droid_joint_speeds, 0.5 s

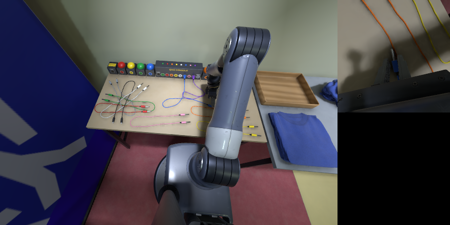R joints 5 56 81 -17 65 112, 467 -94 36, -38 -24 -90, -90 31 30, 20. Torso joints 498. Base. Head 5 62. Camera 6 159 729, 47 4 -88, 9 -100 0

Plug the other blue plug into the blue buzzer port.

[-0.01, 0.15, -0.17, 0.11, 0.18, -0.01, 0.84, 0.000, 0.000, 0.000, 0.000, 0.00, 0.00]
